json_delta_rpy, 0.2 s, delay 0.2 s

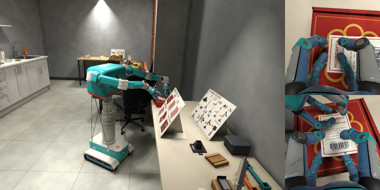R 576 160 85, 72 39 -57, -4 -80 -60, 46, tips 0 -26 123, 26 0 123, 0 34 123, -27 0 123. L 658 197 76, 42 -49 -77, -18 -87 46, 29, tips 0 22 123, 22 0 123, 0 -21 123, -22 0 123. Base. Camera 1246 -1497 700, -44 84 -32, 88 48 3

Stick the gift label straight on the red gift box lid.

{"right": {"position": {"x": -9.9, "y": -7.1, "z": 3.6}, "rotation": {"roll": 0.2, "pitch": 0.0, "yaw": 0.0}, "grip": 0.33, "middle": {"middle_x": 0.0, "middle_y": -2.4, "middle_z": -0.5}}, "left": {"position": {"x": -6.9, "y": -5.8, "z": 0.0}, "grip": 0.28}}
